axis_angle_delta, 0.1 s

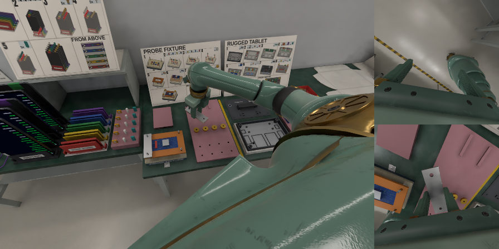R 439 -357 107, 2 -1 -100, 17 -99 1, 33. L 322 470 199, 0 0 -100, 0 -100 0, 110. Base. Head -38 53. Camera 112 -46 625, 47 -37 -80, -62 -79 0

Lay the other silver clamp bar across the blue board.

right position: -1.9 5.3 0.0; rotation: 0.02 0.03 -1.00 14.9; gripper: 2.3
left position: 0.0 0.0 0.0
base: 0.0 0.0 0.0
head: 0.1 0.0
